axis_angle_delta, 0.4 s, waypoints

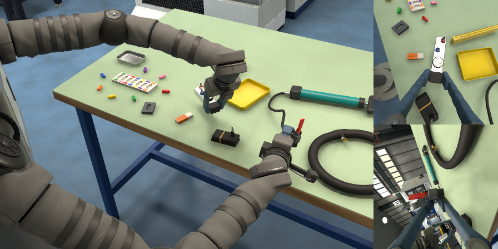R 742 -132 111, 67 69 -28, -33 -7 -94, 11. L 654 136 71, 1 48 -88, 100 -2 0, 31. Camera 164 -892 915, 28 73 -63, 91 -41 -8

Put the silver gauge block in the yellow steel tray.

right position: -0.4 0.7 0.1; rotation: -0.66 -0.65 0.38 1.2; gripper: 0.0
left position: 3.4 -5.7 5.1; rotation: -0.82 -0.58 0.05 8.4; gripper: 0.0
